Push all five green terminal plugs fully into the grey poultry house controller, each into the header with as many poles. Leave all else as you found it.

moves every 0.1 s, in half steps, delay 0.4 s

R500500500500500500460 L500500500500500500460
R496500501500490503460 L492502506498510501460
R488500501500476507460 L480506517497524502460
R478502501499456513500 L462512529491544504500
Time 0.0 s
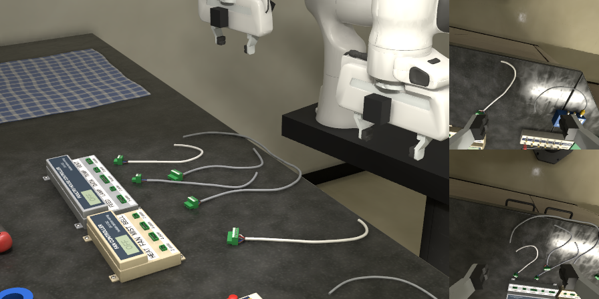C525 R503601600500600500564500423080e580515686 L560608484500600500564500423080e664522534

R470502502498436518500 L444516542487564506460
R463502504499424523477 L434518552486576508479
R462502502501420526500 L430520554483578507500
R463502499507420527500 L429520552481578508500
R462502502510422527500 L429520552480580507500
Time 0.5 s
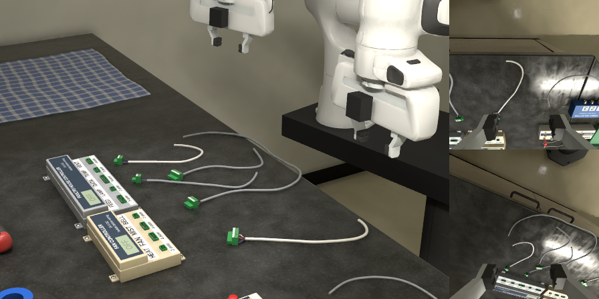C525 R499601600491600498586507449040e579515686 L552610490496600495535497406040e661524534

R461502503512424528500 L430520554478580503500
R462502505515426531500 L430520554477578502500
R462502502517426532500 L429520552475576503500
R462502502523426533500 L429520552474576501500
R462502502527428535500 L429520555472576498500
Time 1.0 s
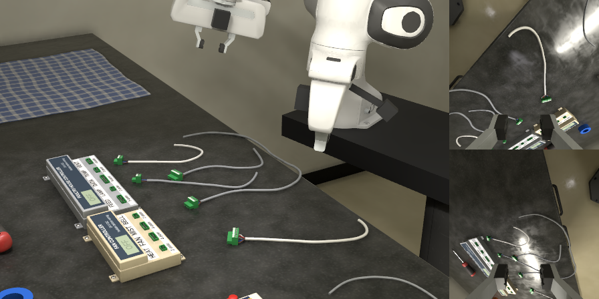C525 R488602600471595490592531524036e578515688 L533616505484597485460479411036e652529534

R461500503529432534500 L430520554469576497500
R461500503531434534500 L430518554467574499500
R461502503535436536500 L429518552466574497500
R462502502538438537500 L430520554465574495500
R465502503541440537500 L430520554462572495500
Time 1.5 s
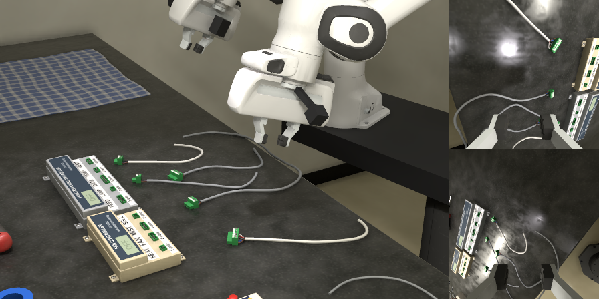C525 R478602601451586483539539583036e575515686 L513621520471593477412465469036e640538534

R470500502535450532500 L429520552459570494500
R480502502522466521500 L429520552458568496500
R487500502512482511500 L429522552458566496500
L430528550458566493500
L442540536467550494500
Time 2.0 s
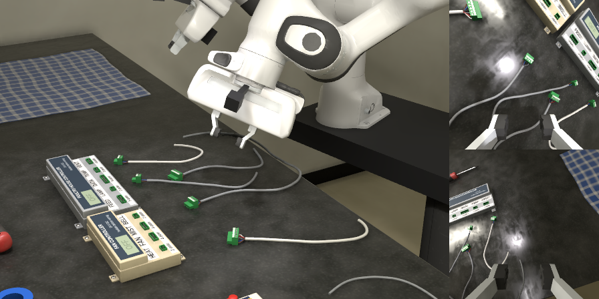C525 R468602601435573479475507597036e570515683 L494626534458586471415473546036e628551537

L462550515480528499500
L477546502492512503500
L487536495
L494520495
hold
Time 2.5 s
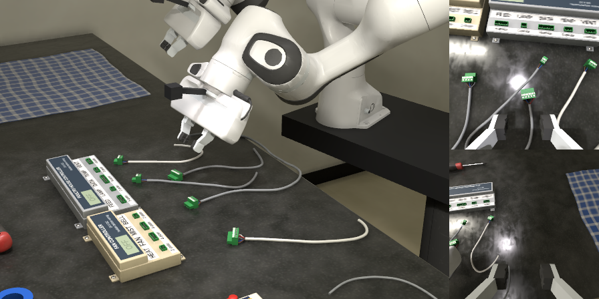C525 R466602602433571477468500595036e569516682 L478635545447579469449500586036e618571542

hold
hold
L498502501
L493506497
L488514494
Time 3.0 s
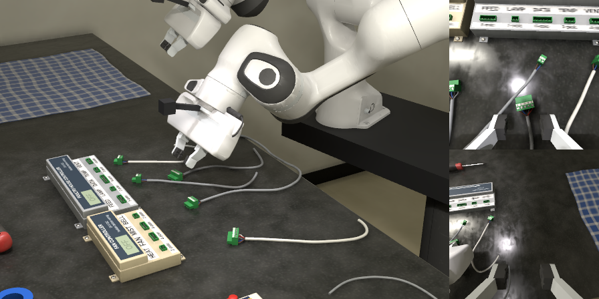C525 R466602602433571477468500595036e569516682 L476640544446578469450500587036e616576542

L483522490
L481524491
L485520493500500500500
L490514493
L495506496
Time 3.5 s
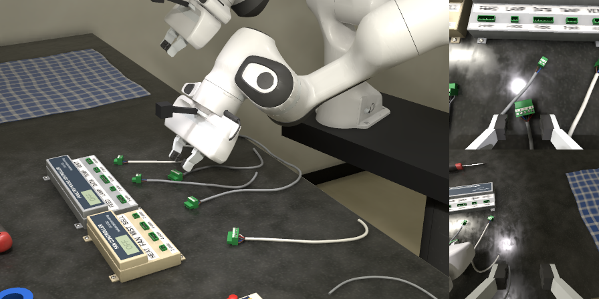C525 R466602602433571477468500595036e569516682 L474643543446578469450500587036e615582543

hold
L500500500
hold
L499502498500500500464
hold
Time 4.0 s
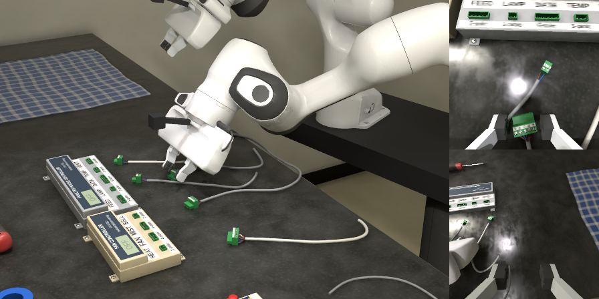C525 R466602602433571477468500595036e569516682 L471646542446579469450500587036e614589544

hold
hold
hold
hold
hold
hold
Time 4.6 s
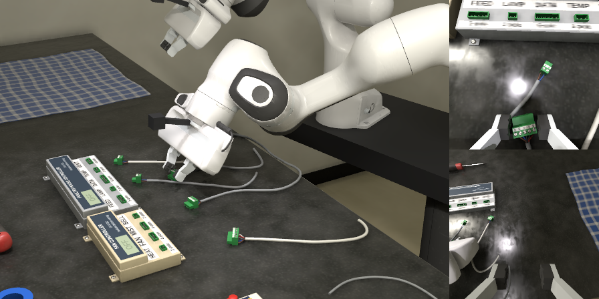C525 R466602602433571477468500595036e569516682 L471647541446578469450500587025e614590544

L505482504
R502500496501498502500 L512460506
R513498484502494506500 L526428502507498500500
R525496465504486509500 L542418490519498496500
R542496441509476516500 L557424467536496492500
R555496422512470521500 L569442452549496490500
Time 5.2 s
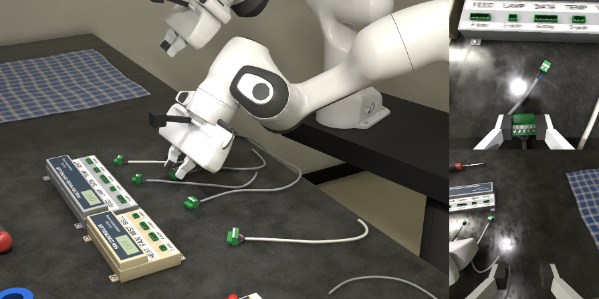C525 R467602601433571477467500594036e569516682 L472642542446578469450500587024e614584544

R564496413513466522500 L572452442557494491500
R564494413513466525500 L572452442559494490500
R562496415513466525500 L572454442559496490500
R564496411512464524500 L572454439559496490500
R565494412512464524500 L571452438559494490500
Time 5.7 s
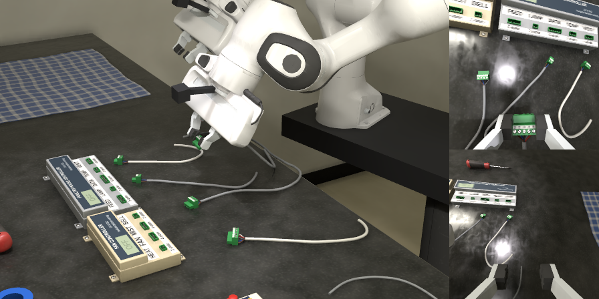C525 R479601584429562467448485584036e569516679 L488624533450586495446473579024e627557526

R564494413513466522500 L571450440559494493500
R563494412513466522500 L572452439559496493500
R565496412512464524500 L571450438560496492500
R565496412513464525500 L569450439560496492500
R565494412513466525500 L568452440556496492500
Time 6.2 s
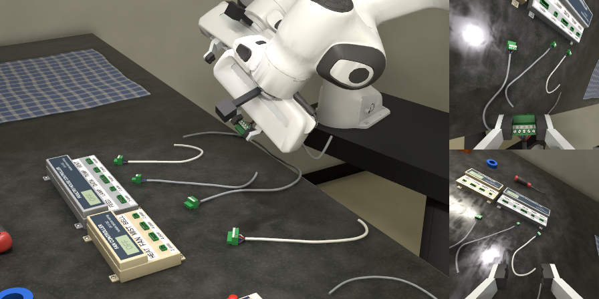C525 R496600560429550450430461559036e569517672 L508612517454581538438441552024e647550502

R565494412512466524500 L553462453544498496500
R562494415511466522500 L532474470530500498500
R557494418508472519500 L514486488516500498500
R551494423508478514500 L505494494
R542492431504486509500
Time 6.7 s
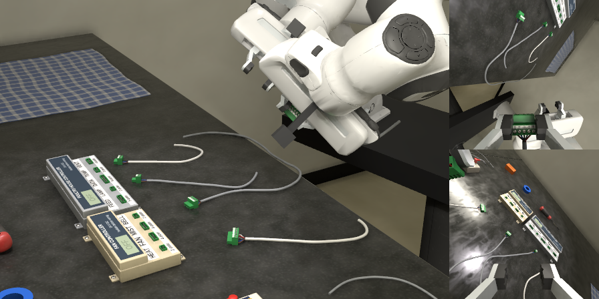C525 R515598536438542433427437528036e566521661 L526600502456556570432428515025e665554486

R534488437501492504500
R529488440
R525490446
R520492459
R510494473
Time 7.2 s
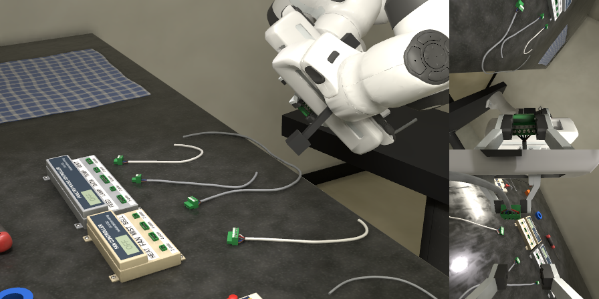C525 R529596515446539425432427510036e564526650 L528598500456552573432427510025e667556485

R502496489
R502500496
hold
hold
R497502495
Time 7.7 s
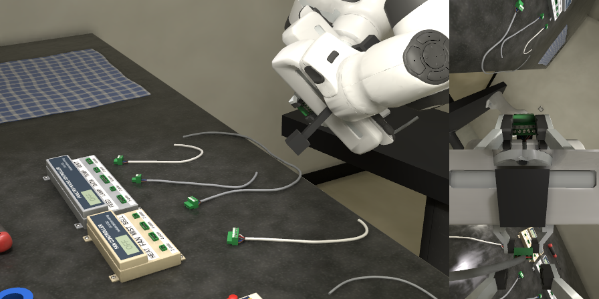C525 R533594505447539425432427511036e563530644 L528598500456552574432427510025e667556485

R495502489
R491506484500500497500
R491506484 L500500500
R491506487
R494504492
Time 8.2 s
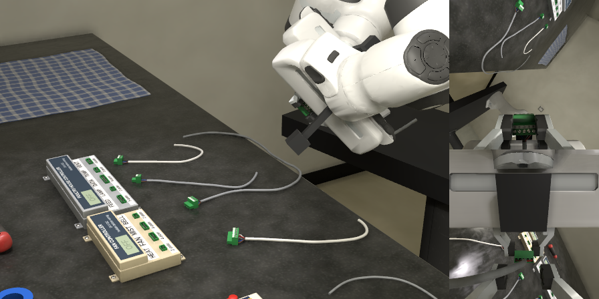C525 R533594503447539425432428511036e562530643 L528598500456552574432427510025e667556485

R497502495
R499502498
hold
hold
hold
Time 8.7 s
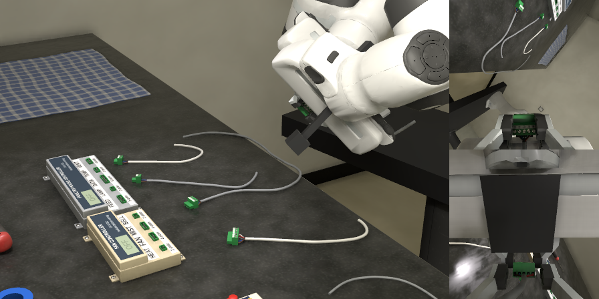C525 R531596500447540425431428511036e561533641 L528598500456552574432427510025e667556484

R500500500500500500464
hold
hold
hold
hold
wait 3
